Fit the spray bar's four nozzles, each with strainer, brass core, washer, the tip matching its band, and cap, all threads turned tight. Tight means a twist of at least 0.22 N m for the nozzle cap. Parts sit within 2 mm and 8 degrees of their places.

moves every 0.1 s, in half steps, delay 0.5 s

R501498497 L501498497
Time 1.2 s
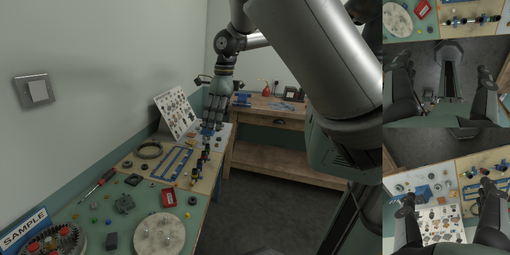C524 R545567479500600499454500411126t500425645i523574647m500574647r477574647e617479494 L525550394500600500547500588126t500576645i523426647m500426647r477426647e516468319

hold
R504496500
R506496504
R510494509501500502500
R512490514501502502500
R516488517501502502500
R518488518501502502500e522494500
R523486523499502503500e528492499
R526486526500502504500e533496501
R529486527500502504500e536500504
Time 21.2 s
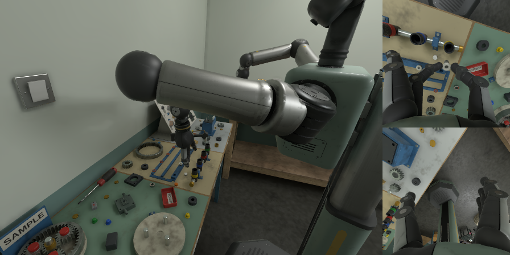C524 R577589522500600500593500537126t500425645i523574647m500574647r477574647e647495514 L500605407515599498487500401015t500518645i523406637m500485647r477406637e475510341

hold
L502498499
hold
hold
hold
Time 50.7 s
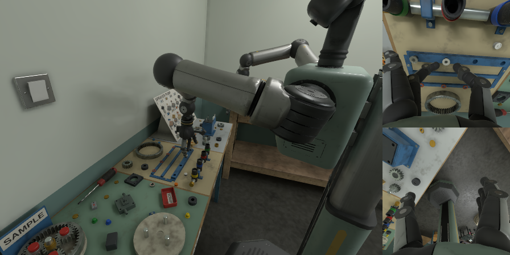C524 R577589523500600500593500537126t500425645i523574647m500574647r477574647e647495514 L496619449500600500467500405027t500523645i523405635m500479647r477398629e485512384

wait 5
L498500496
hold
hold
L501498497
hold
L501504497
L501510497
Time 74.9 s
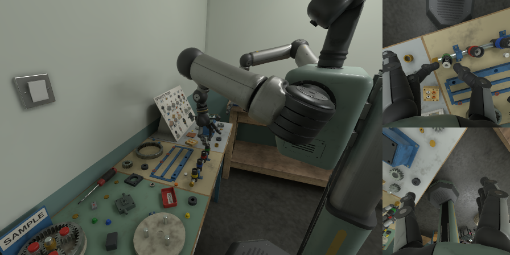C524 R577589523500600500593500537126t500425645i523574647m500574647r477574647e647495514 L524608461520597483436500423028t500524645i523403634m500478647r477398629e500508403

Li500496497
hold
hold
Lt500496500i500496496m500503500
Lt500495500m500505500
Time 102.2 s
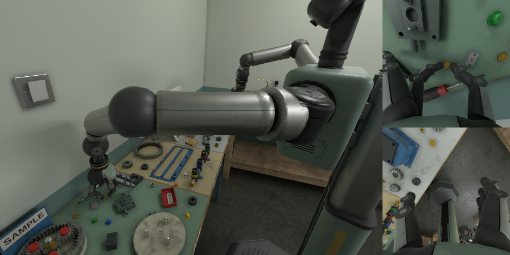C524 R577589522500600500593500537126t500425645i523574647m500574647r477574647e647495514 L419627382493599510420500439011t500516645i523400632m500487647r477400632e474524328

Lt500494498i500501501m500508497r500503502
Li500501501m500509496r500504503
Lt500494498i500502502m500510496r500504503
Lt500493497i500504503m500511495r500507505
Lt500492497i500504503m500512494
L505492496i500504503r500506504
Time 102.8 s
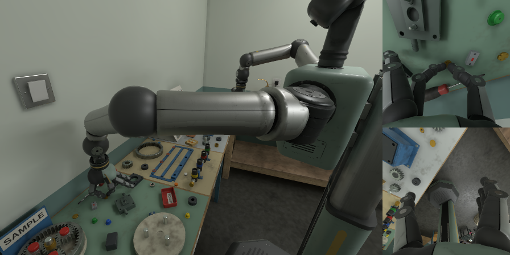C524 R577589522500600500593500537126t500425645i523574647m500574647r477574647e647495514 L419627382493599510420500439001t500512644i523405635m500493645r477402633e474524328

L507474495r500505503
L524458505497502499500
L553450517497504497500r500504502
L578454531497506497500
L592466540495506498500i500501501r500504502
L601476545495508498500e500482511
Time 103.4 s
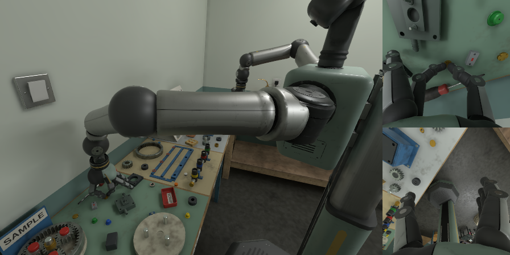C524 R577589522500600500593500537126t500425645i523574647m500574647r477574647e647495514 L419627382493599510420500439001t500511644i523408638m500493645r477411640e474524328

L603480546496508495500r500504502e499482518
L603482544496506495500
L606482547494506496500
L603482546494506496500
L603482546497506497500r500502501
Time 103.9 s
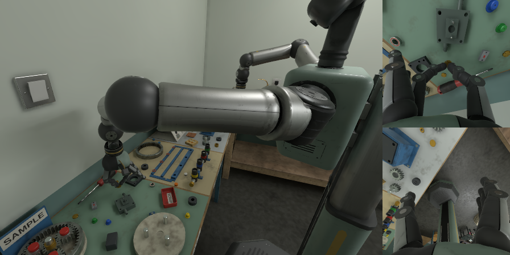C524 R577589522500600500593500537126t500425645i523574647m500574647r477574647e647495514 L434616388495600507418500442001t500512644i523411640m500493645r477416643e476518324

L603482546497508497500e498480557
L605482545494508496500e502462573
L601482545494506496500e505464576
L603482544496506495500e508476577
L601482545497506497500e511480580
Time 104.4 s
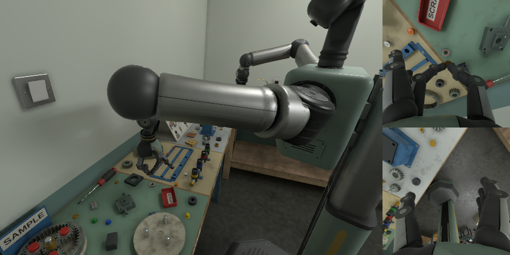C524 R577589522500600500593500537126t500425645i523574647m500574647r477574647e647495514 L463612401498600502415499448001t500512644i523412640m500493645r477420644e475515330

L598484544497506497500e521468587
L590488539497504497500e522474580
L571494531e517492562
L552504522e512502545
L530514509
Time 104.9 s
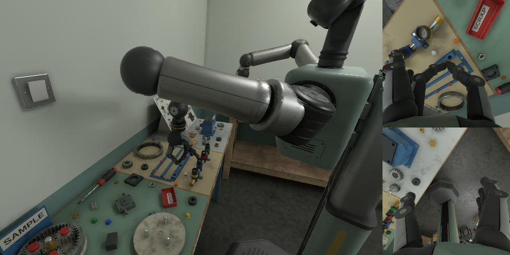C524 R577589523500600500593500537126t500425645i523574647m500574647r477574647e647495514 L491607413501600498412500453001t500512644i523412640m500493645r477421645e476507348

L512512502
hold
L501500497
hold
hold
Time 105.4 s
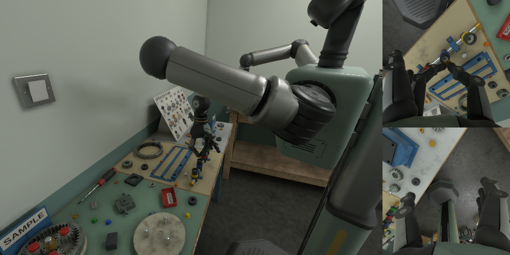C524 R577589523500600500593500537126t500425645i523574647m500574647r477574647e647495514 L513605423502600495410499456001t500512644i523412640m500493645r477421645e480502367

hold
hold
L498500496
L498500494
hold
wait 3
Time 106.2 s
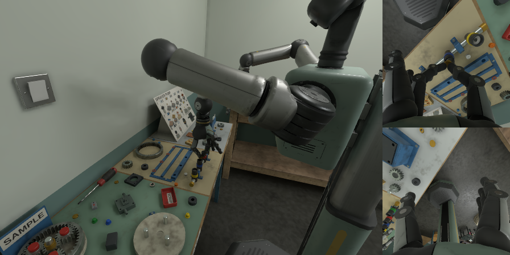C524 R577589523500600500593500537126t500425645i523574647m500574647r477574647e647495514 L514607424502600495410500456001t500512644i523412640m500493645r477421645e481504369

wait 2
L499500498
L497504497
L497508497
L498508496
L501506497
L501504497
hold
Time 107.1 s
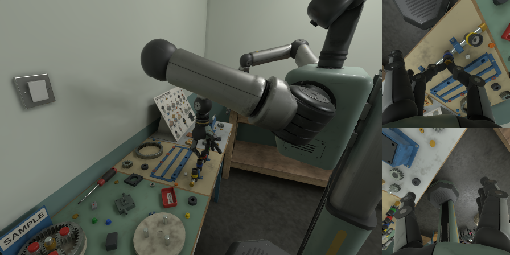C524 R577589523500600500593500537126t500425645i523574647m500574647r477574647e647495514 L514607424502600495410500456001t500512644i523412640m500493645r477421645e480504368

L501502497
L501502497
L499502498
L499502498
L501504497
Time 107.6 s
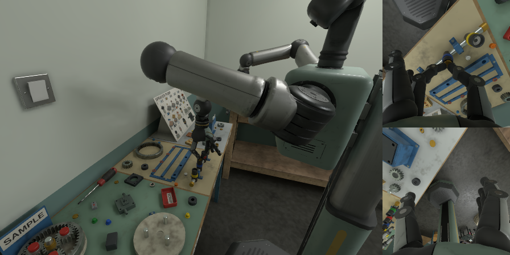C524 R577589523500600500593500537126t500425645i523574647m500574647r477574647e647495514 L513610424502600495410500456001t500512644i523412640m500493645r477421645e480505369

L501498497
hold
hold
hold
hold
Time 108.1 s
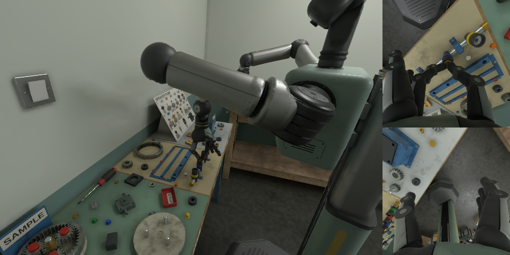C524 R577589523500600500593500537126t500425645i523574647m500574647r477574647e647495514 L513610424502600496410500456001t500512644i523412640m500493645r477421645e480506369

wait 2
L499500498
L498500501
L498500501
hold
L499500498m500511495
Lt500496498i500496497m500506497r500494497
Lt500504500i500494495m500496500r500484490
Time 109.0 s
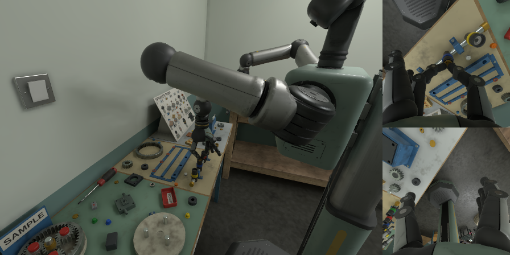C524 R577589523500600500593500537126t500425645i523574647m500574647r477574647e647495514 L513610424502600495410500456001t500512644i523412640m500493645r477421645e480506369

Lt500509500i500488490m500488501r500482489
L501500497t500510501i500488490m500487502
Lr500488491
Lt500504501
hold
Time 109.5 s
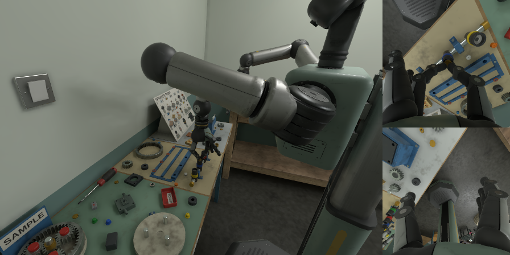C524 R577589523500600500593500537126t500425645i523574647m500574647r477574647e647495514 L513610424502600495410500456001t500512644i523411640m500493645r477421645e480506369

hold
hold
L501498497
L504496500
L507494501
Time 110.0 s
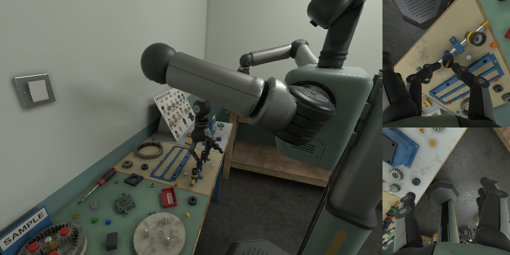C524 R577589523500600500593500537126t500425645i523574647m500574647r477574647e647495514 L513610424502600495410500456022t500521645i523398629m500481647r477400631e480506369

L509494501
L508496499
L508498499
L506500500
L506500500
L506498498
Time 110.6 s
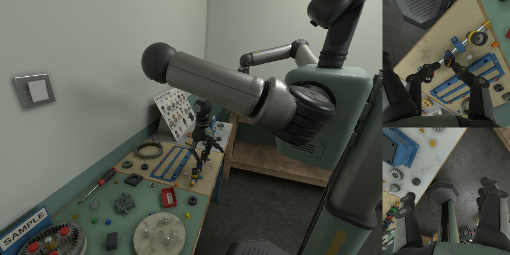C524 R577589523500600500593500537126t500425645i523574647m500574647r477574647e647495514 L514610425502600495410500456023t500521645i523398629m500481647r477398629e480506370

L506498498
L504500498
L503502497
L503502497
hold
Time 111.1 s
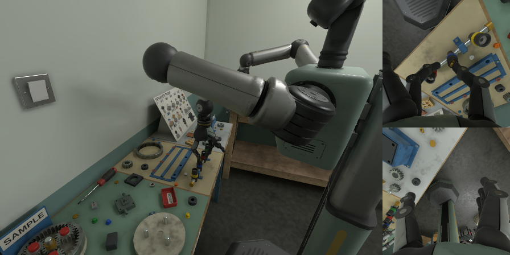C524 R577589523500600500593500537126t500425645i523574647m500574647r477574647e647495514 L516610425502600495410500456023t500521645i523398629m500481647r477398629e481506371

L504502498
hold
L501502497t500500499
L501504497t500499499
hold
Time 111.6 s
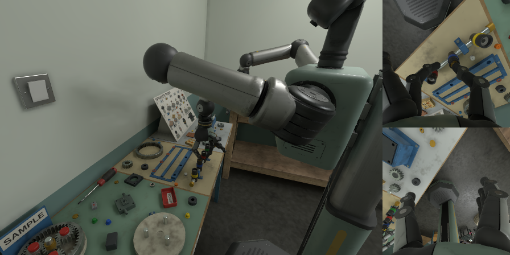C524 R577589523500600500593500537126t500425645i523574647m500574647r477574647e647495514 L517610425502600495410500456023t500521645i523398629m500481647r477398629e481506372

L501498497
hold
hold
hold
hold
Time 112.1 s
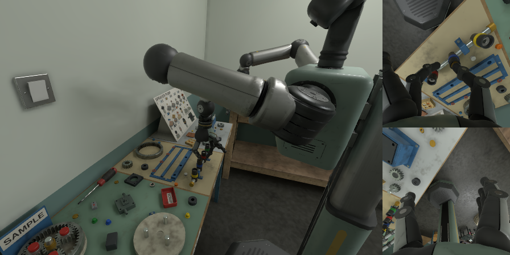C524 R577589523500600500593500537126t500425645i523574647m500574647r477574647e647495514 L517611425502600495410500456023t500522645i523398629m500481647r477398629e481506372

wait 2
L501498497
hold
L503500497
L501502497
L501504497
hold
L499502498
L499502498
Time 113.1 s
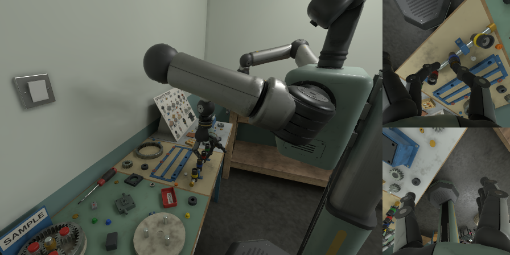C524 R577589523500600500593500537126t500425645i523574647m500574647r477574647e647495514 L517610425502600495410500456023t500521645i523398629m500481647r477398629e481506372

hold
L501502497
Lt500500501
L501498497
hold
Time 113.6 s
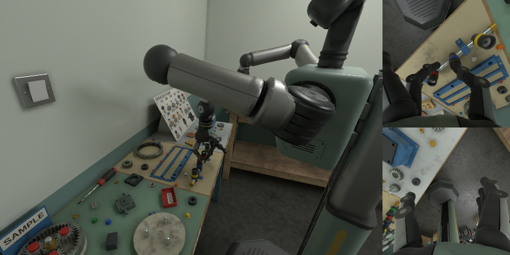C524 R577589523500600500593500537126t500425645i523574647m500574647r477574647e647495514 L517611426502600495410500456023t500521645i523398629m500481647r477398629e481507372

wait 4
L498496496
L498492496
L499490498
L499488498
L496488495
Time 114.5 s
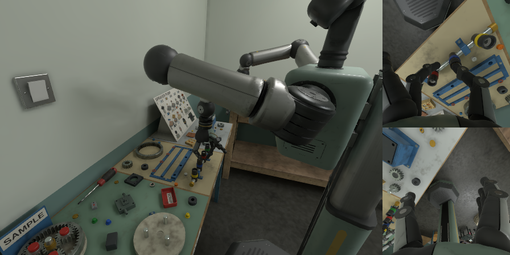C524 R577589523500600500593500537126t500425645i523574647m500574647r477574647e647495514 L517611426502600495410500456023t500521645i523398629m500481647r477398629e481507372

L491490495
L490490496
L490492496
hold
L497498497
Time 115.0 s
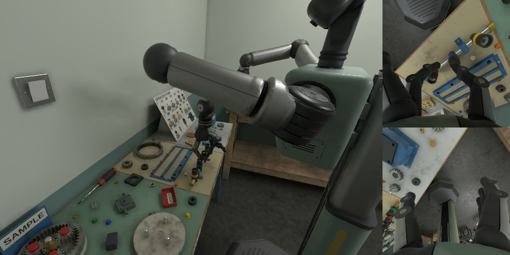C524 R577589523500600500593500537126t500425645i523574647m500574647r477574647e647495514 L517609426502600496410500456023t500521645i523398629m500481647r477398629e481506372

L499498498
hold
hold
Lt500508502m500492502
Lt500526505m500475504
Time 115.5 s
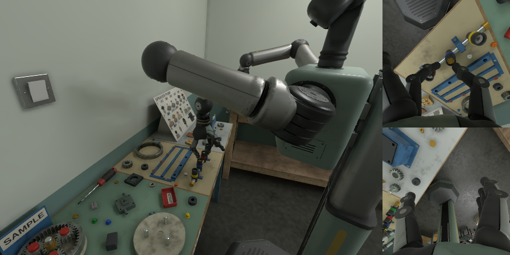C524 R577589523500600500593500537126t500425645i523574647m500574647r477574647e647495514 L515608425502600495410500456023t500521645i523398629m500481647r477398629e481505370

Lt500541503m500457502
Lt500546499m500454498
Lt500535496m500466496
Lm500482496
Lt500512496
hold
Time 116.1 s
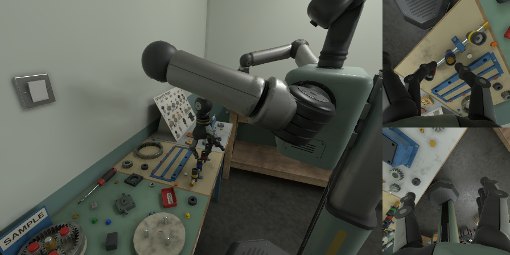C524 R577589523500600500593500537126t500425645i523574647m500574647r477574647e647495514 L515608425502600495410500456047t500532649i523398629m500467650r477398629e481505370

L498496496t500502498m500501499
L496486495t500497499m500505499
L490476491t500493499m500508499
L472474479t500490500m500510500
L449478467502502499500t500489500m500510500
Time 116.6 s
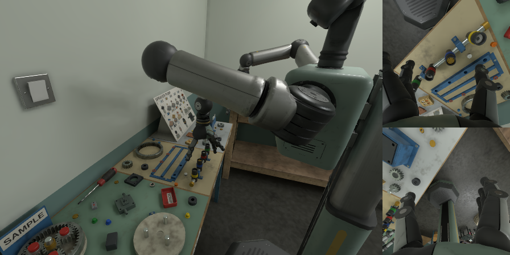C524 R577589523500600500593500537126t500425645i523574647m500574647r477574647e647495514 L515608425502600495410500456126t500573646i523398629m500427647r477398629e481505370

L432488457502504499500t500491500m500511500
L425498451500504500500t500493500m500511500e488498436
L421506450500504500500t500494500m500512500e491502437
L420508453501504502500t500494499m500512500e493508440
L422510452501506502500t500493500m500512496e494512444
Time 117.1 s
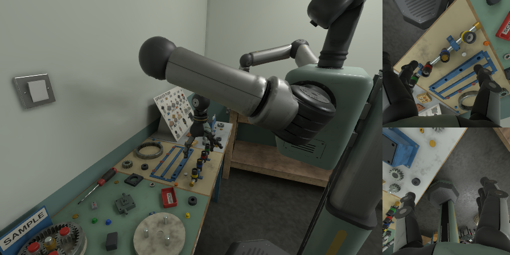C524 R577589523500600500593500537126t500425645i523574647m500574647r477574647e647495514 L510603423502600496410500456113t500566645i523398629m500436647r477398629e480503365

L421510450t500493499m500512491e495514446
L421510450501504502500t500492500m500511487e497512451
L422510452501506502500t500491498m500510487e499510457
L423510454t500491496m500510492e501508461
L422512452500504500500t500490492m500510496e501510467
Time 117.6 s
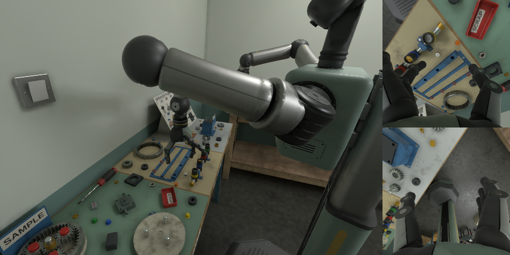C524 R577589523500600500593500537126t500425645i523574647m500574647r477574647e647495514 L488604410502600497408500460086t500556645i523398629m500453647r477398629e477503347

L423510454503506501500t500491490m500509499e501512471
L420510453t500490487e501510476
L421510450501504502500t500490490
L422510452501504502500t500491494
L422510452501504502500t500493498e496524495
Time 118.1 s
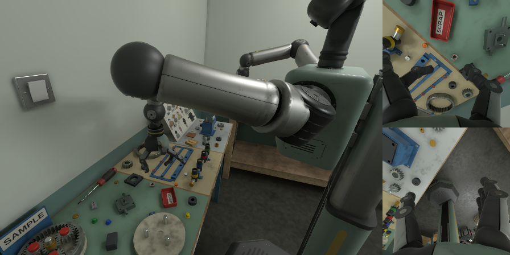C524 R577589522500600500593500537126t500425645i523574647m500574647r477574647e647495514 L466607397501600498407500464057t500545643i523398629m500470631r477398629e477506332

L420510453501506502500t500494500e495526498
L423510454t500495501e495520504
L422510452501504502500t500494499i500502502m500504498r500501501e494516516
L422512452501506502500t500499500i500499500m500501500r500500499e491524521
L423514456m500501500
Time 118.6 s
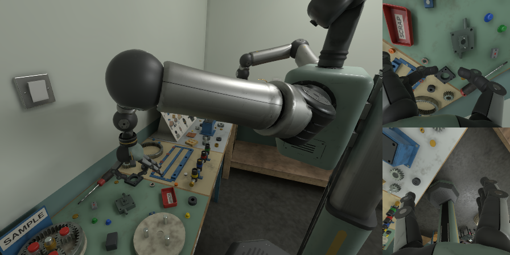C524 R577589522500600500593500537126t500425645i523574647m500574647r477574647e647495514 L444610384501600499405500468035t500530629i523398629m500478631r477398629e477509325

L425520455501502502500t500500501m500498501
L428524456501502502500t500499500e489542552
L436530461m500499500r500498498
L447538466
L462538477r500498498
